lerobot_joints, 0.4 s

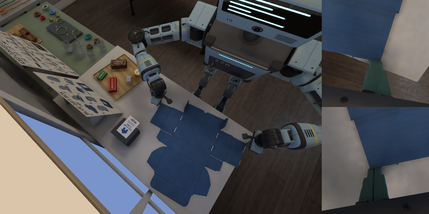R joints 102 61 -88 118 77 -82 -34, 433 -288 12, -2 1 -100, 100 2 -2, 0. L joints 96 65 -82 122 75 -83 -31, 416 293 12, 0 -3 -100, -100 -2 0, 0. Torso joints 373. Base. Camera 789 -59 915, -34 -21 -92, -50 87 -1
{"right_j1.pos": 102.0, "right_j2.pos": 61.3, "right_j3.pos": -87.9, "right_j4.pos": 118.0, "right_j5.pos": 77.3, "right_j6.pos": -82.4, "right_j7.pos": -33.9, "right_grip.pos": 0, "left_j1.pos": 95.6, "left_j2.pos": 64.7, "left_j3.pos": -81.6, "left_j4.pos": 122.2, "left_j5.pos": 75.1, "left_j6.pos": -82.8, "left_j7.pos": -31.1, "left_grip.pos": 0, "t1.pos": 373.2, "forward.pos": 0.0, "left.pos": 0.0, "turn_left.pos": 0.0}

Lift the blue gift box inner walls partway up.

{"right_j1.pos": 97.8, "right_j2.pos": 68.1, "right_j3.pos": -83.1, "right_j4.pos": 116.0, "right_j5.pos": 90.3, "right_j6.pos": -69.8, "right_j7.pos": -46.5, "right_grip.pos": 5, "left_j1.pos": 91.6, "left_j2.pos": 71.8, "left_j3.pos": -77.3, "left_j4.pos": 120.3, "left_j5.pos": 87.6, "left_j6.pos": -68.6, "left_j7.pos": -43.1, "left_grip.pos": 0, "t1.pos": 373.5, "forward.pos": -0.1, "left.pos": 0.2, "turn_left.pos": 0.0}
